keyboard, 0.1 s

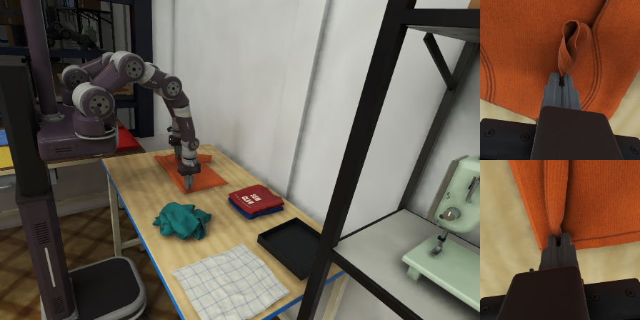R -171 684 1158, 0 100 0, 83 0 56, 4. L -279 668 1454, 0 100 -1, -83 -1 -56, 5. Base. Camera 711, 5 41 91, 99 -11 0

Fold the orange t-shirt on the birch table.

R> f2 w1 x4 L> d1 f5 z2
